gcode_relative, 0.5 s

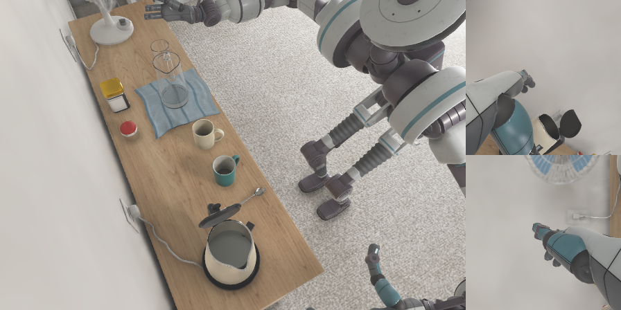R 634 -614 305, 59 61 52, 78 -59 -19, 0, tips 84 118 99, 33 100 130, 7 105 138. L 618 424 313, 20 -96 -17, -98 -21 0, 119, tips 21 44 130, 30 -160 131, 6 -160 132. Camera 870 424 1011, -23 -45 -86, -89 46 0

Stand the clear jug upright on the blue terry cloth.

M2
